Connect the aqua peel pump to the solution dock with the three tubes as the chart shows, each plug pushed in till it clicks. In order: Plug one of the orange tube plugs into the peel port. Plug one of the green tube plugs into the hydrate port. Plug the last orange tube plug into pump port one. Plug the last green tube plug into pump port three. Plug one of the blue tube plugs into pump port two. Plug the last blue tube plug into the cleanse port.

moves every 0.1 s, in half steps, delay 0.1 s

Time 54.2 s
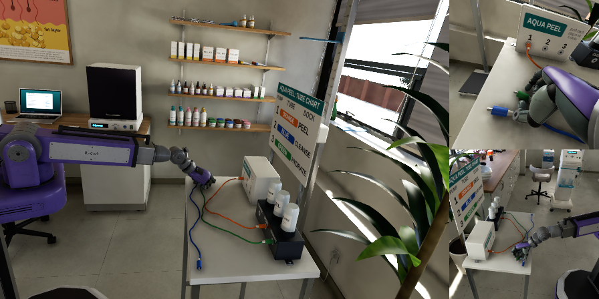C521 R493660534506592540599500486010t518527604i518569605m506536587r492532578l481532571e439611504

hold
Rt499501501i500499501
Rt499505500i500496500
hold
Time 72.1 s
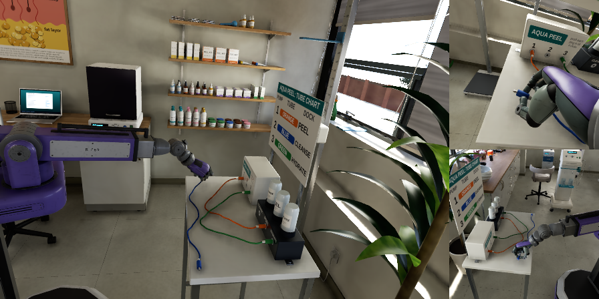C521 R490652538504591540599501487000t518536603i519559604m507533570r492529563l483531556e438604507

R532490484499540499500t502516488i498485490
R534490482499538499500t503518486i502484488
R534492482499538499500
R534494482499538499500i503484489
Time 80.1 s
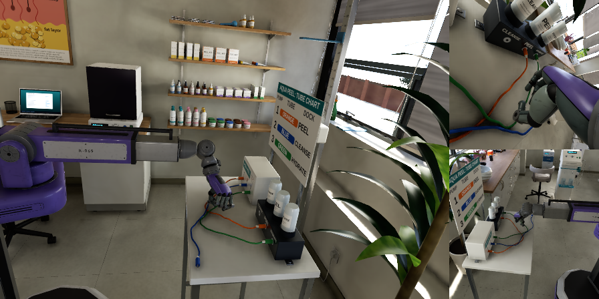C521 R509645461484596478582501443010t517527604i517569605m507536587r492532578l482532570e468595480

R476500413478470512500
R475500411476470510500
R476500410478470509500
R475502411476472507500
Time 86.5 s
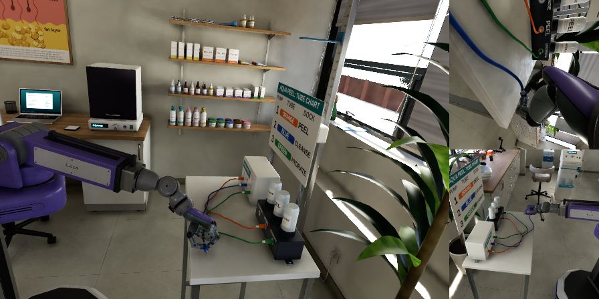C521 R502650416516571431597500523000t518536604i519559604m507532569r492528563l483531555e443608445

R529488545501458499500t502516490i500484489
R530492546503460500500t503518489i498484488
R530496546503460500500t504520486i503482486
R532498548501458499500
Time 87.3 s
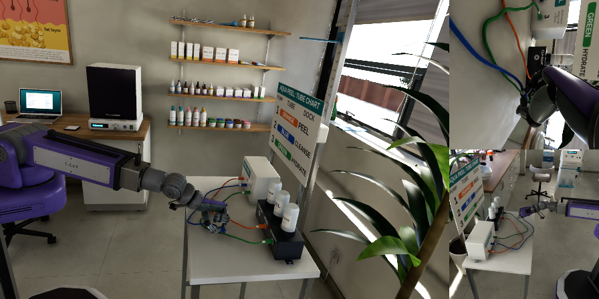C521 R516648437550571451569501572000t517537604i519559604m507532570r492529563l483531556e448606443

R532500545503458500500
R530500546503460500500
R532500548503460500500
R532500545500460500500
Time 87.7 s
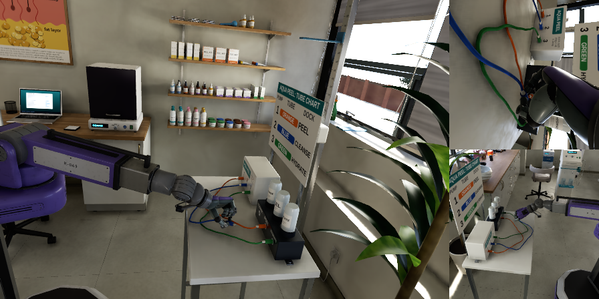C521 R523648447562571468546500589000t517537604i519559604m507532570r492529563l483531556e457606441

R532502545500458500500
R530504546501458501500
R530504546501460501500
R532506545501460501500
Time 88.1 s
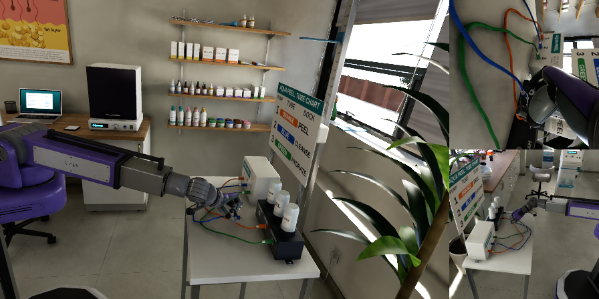C521 R530648457568572486519501598000t517537604i519559604m507532570r492529563l483531556e468607440

R535506539503466500500
R537506528503478500500
R533504518500488500500
R524504510500496500500t504519487i504484489
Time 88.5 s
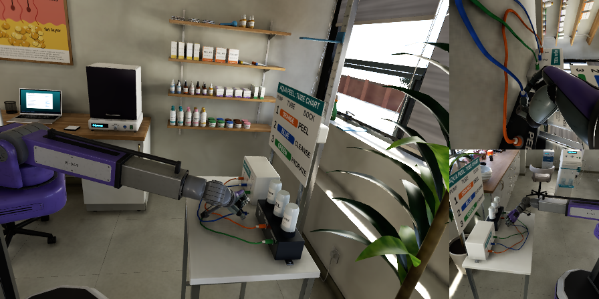C521 R537650466570572503496500600000t517537604i519559604m507532570r492529563l483531556e481608440

R514502503t503514490i502488492
R506500500t503510494i502492496m500500499r500500498l500501500
Rr500500499l500500501
Ri498491495
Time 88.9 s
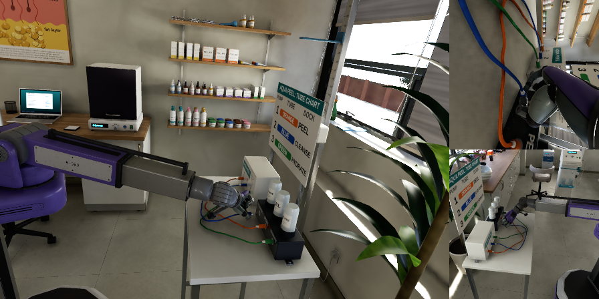C521 R541651467569572504494500600000t518537604i523559604m507532570r492529563l483531555e486609441

Rt502509494m500500501
hold
hold
R504498501
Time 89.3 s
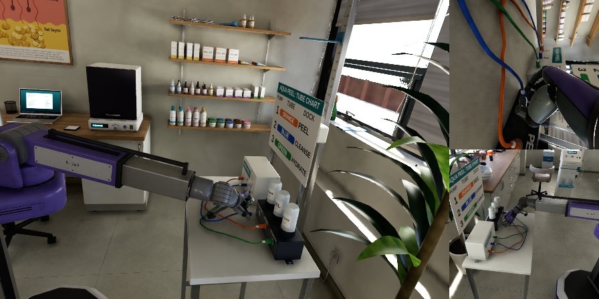C521 R541651467569572504494500600000t519536604i519559604m507532570r492529563l483531556e486609441

R511496503499502499500
R520496505500504497500
R524496507500504497500
R523496505
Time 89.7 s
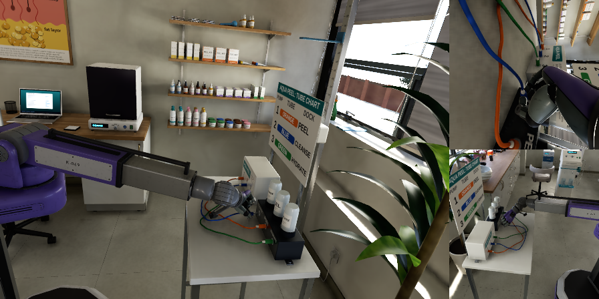C521 R543650468570571503496500600000t519536604i519559604m507532570r492529563l483531556e487609442

R517496503
R510498501
R508500500
R510500501t501512493i502490494l501500501
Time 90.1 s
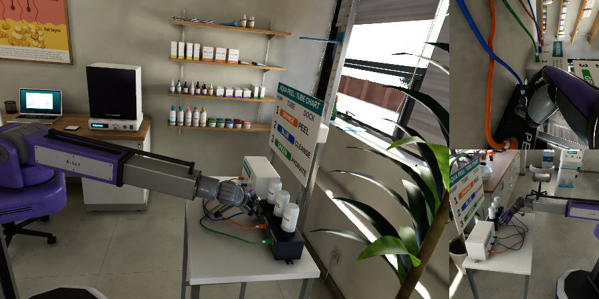C521 R547650468570571502496500600000t519536604i519559604m507532570r492529563l483531556e491609442

R510500501t500514492i502488493
R513500501t500516490i502486491
R513500501t501518488i502485490
R514500503t501520487i501483489
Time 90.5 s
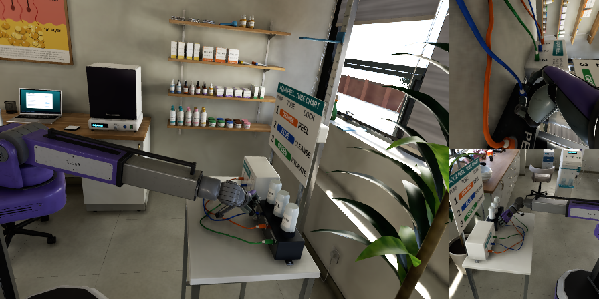C521 R548650468571571502496500600000t520536603i521559603m507532570r492529563l483531556e492609442

R514500503t501521486i502483489
R517502503i503483489
R514502503t501521485
R514502503
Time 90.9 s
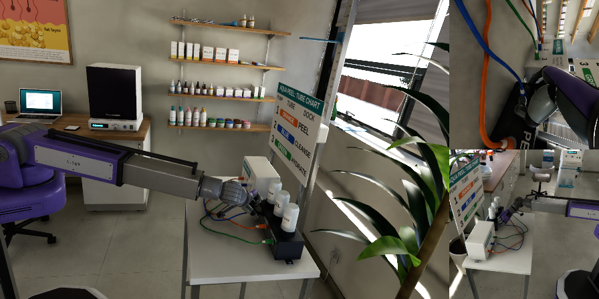C521 R550650469571571503496500600000t520536604i520558603m507532570r492529563l483531556e493609443

R517502503
R520502503t500520486i503482487
hold
hold
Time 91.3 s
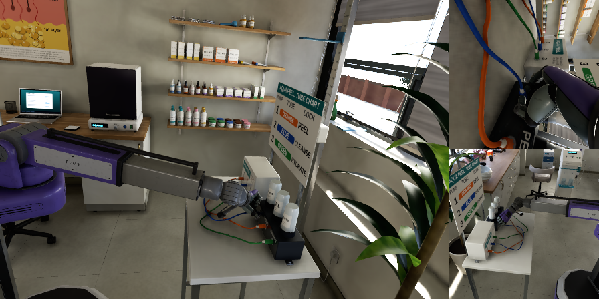C521 R550650469571571503496500600000t521536604i520558603m507532570r492529563l483531556e494609443

hold
R514502503500502500500
R510502501t499516491i502486492
R506502500t499506497i500495497
R503502500t500499500i500501500r500500499l500500499
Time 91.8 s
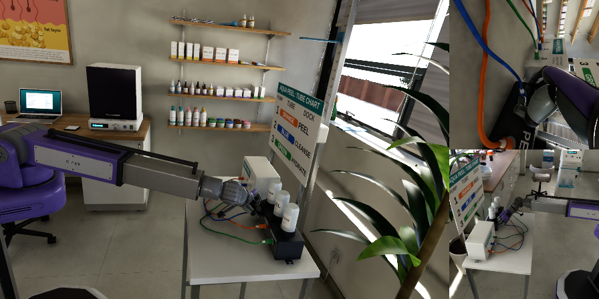C521 R550650469571571502496500600000t521536604i520558603m507532570r492529563l483531556e494609443

R500502500r499500500l499500500
Rt500499500r499500500l500500501
Rt500499500i500501501r500500501l501500501
Rt500496502i500503501r501500500l501500500
Rt499492501i499507502m500501505r500500503l500500502
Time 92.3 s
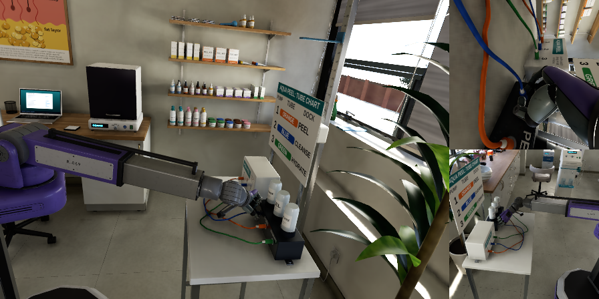C521 R550650469571571502497500600000t521534604i520560603m507532570r492528564l483531556e493609443

Rt497491500i498509502m500502510r499501507l500500508
Rt497496499i498506501m500502511r499501508l500499509
Ri499502501m499502510r499504514l500501507
R499498501m499502507r499504512l500501504
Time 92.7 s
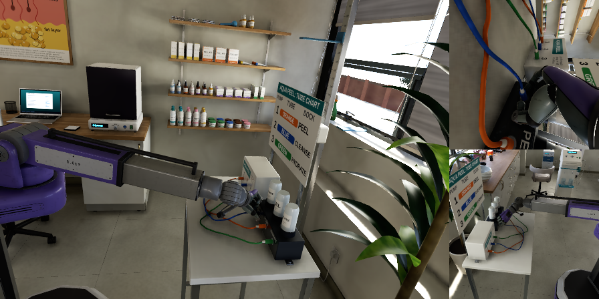C521 R550650469571570502497500600011t518526604i518569605m507534581r492529571l482530563e493609443

R496494501t499501500m500501503r499505511
R490484502m500501502r499503507l500501505
R482470499r500501501l500501505
R467456496t499496500i499503500m500501502r500498496
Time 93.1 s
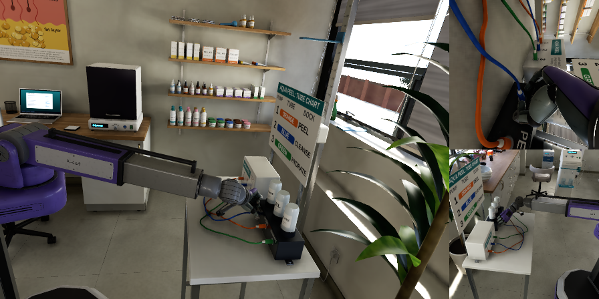C521 R549648469571571502497500600010t517527604i518569605m506536585r491534583l482532568e492608443

R453440494t499493501i499507500r500498495
R445428491t499491502i499510499r500498496
R442422491t498489504i498511504
R443424490t498490507i498510508
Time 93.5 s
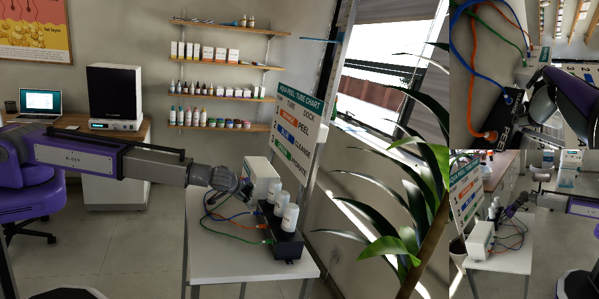C521 R539635467571571502497500600023t516519606i517577605m506536587r491532579l482532570e484598442

R446428490
R456442491
R470462496t500498502
R484478499
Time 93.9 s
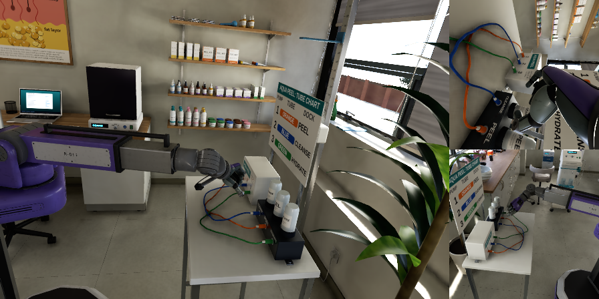C521 R529622466571571502497500600035t515511612i515585613m506536587r491531579l482532570e473586441

hold
hold
R499500499
hold
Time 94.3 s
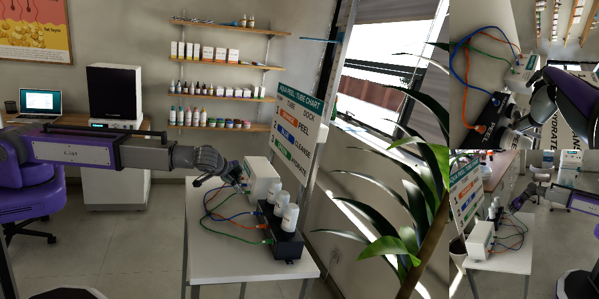C521 R528620466571571502497500600036t515510613i515585613m506536587r491531579l482532570e471584441

hold
hold
hold
hold
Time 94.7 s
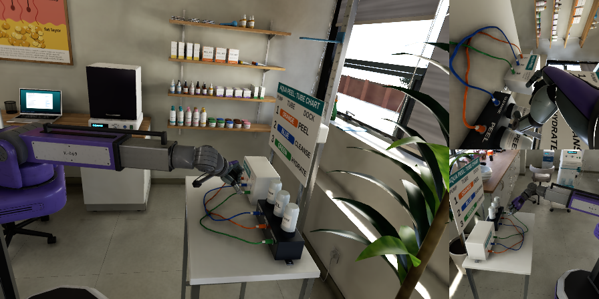C521 R528620465571571502497500600036t515510613i515585613m506536587r491531579l482532570e471584440

hold
hold
hold
hold
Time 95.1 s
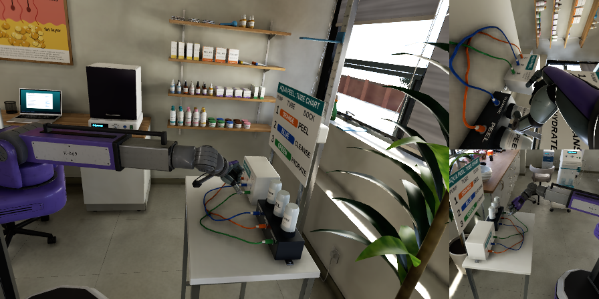C521 R528620465571571502497500600036t515510613i515585613m506536587r491531579l482532570e471584440

done
